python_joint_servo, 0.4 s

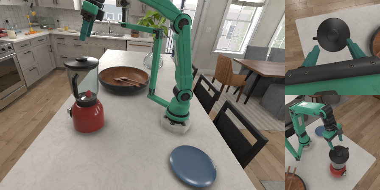R joints 40 10 62 88 0, 361 -308 474, 26 -22 -94, -65 -76 0, 76. Camera 664 297 585, -65 -57 -50, -69 72 9
arm.servo_j([0.705, 0.170, 1.091, 1.539, 0.005])
arm.gripper.move(0.076)

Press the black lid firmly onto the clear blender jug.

arm.servo_j([0.706, 0.101, 1.135, 1.482, 0.005])
